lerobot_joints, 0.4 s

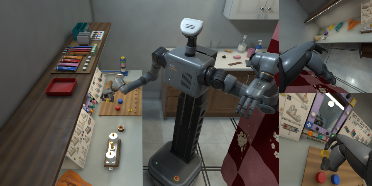R joints -21 27 3 123 -8 -90 72, 378 -471 129, 0 0 -100, 35 -94 0, 14, tips 17 25 108, 26 67 109, 6 45 63, -14 43 56. L joints -24 67 89 135 107 -114 23, 266 441 545, 0 0 -100, -100 0 0, 96, tips 17 13 122, 29 -106 123, 6 -107 125, -18 -107 121. Torso joints 776. Base. Camera 1124 593 1158, -58 -56 -60, -69 72 0
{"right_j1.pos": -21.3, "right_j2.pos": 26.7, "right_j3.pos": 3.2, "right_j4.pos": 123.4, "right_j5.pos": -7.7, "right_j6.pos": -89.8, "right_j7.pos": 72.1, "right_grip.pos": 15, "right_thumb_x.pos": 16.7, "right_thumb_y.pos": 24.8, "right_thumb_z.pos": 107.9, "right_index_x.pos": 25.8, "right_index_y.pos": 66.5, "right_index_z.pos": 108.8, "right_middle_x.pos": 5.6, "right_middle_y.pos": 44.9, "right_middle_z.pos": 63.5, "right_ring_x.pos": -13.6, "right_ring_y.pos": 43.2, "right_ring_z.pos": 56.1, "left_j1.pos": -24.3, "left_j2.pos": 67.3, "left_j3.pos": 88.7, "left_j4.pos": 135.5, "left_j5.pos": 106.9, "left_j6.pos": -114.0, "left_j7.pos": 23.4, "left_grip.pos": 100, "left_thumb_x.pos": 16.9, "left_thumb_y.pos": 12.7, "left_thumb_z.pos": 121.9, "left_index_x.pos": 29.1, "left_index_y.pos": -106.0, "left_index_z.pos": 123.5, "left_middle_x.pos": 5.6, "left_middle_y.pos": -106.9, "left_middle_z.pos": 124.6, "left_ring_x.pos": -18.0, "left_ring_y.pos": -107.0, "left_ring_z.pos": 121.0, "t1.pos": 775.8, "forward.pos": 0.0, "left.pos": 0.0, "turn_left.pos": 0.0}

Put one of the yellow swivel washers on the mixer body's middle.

{"right_j1.pos": -8.1, "right_j2.pos": 25.5, "right_j3.pos": -6.2, "right_j4.pos": 119.0, "right_j5.pos": -11.3, "right_j6.pos": -96.4, "right_j7.pos": 73.0, "right_grip.pos": 0, "right_thumb_x.pos": 18.2, "right_thumb_y.pos": 29.0, "right_thumb_z.pos": 106.4, "right_index_x.pos": 24.8, "right_index_y.pos": 61.7, "right_index_z.pos": 106.8, "right_middle_x.pos": 5.6, "right_middle_y.pos": 45.0, "right_middle_z.pos": 63.5, "right_ring_x.pos": -13.4, "right_ring_y.pos": 43.3, "right_ring_z.pos": 56.2, "left_j1.pos": -24.3, "left_j2.pos": 67.3, "left_j3.pos": 88.7, "left_j4.pos": 135.5, "left_j5.pos": 106.9, "left_j6.pos": -114.0, "left_j7.pos": 23.3, "left_grip.pos": 100, "left_thumb_x.pos": 16.9, "left_thumb_y.pos": 12.7, "left_thumb_z.pos": 121.9, "left_index_x.pos": 29.1, "left_index_y.pos": -106.0, "left_index_z.pos": 123.5, "left_middle_x.pos": 5.6, "left_middle_y.pos": -106.9, "left_middle_z.pos": 124.6, "left_ring_x.pos": -18.0, "left_ring_y.pos": -107.0, "left_ring_z.pos": 121.0, "t1.pos": 775.8, "forward.pos": 0.0, "left.pos": 0.0, "turn_left.pos": 0.0}
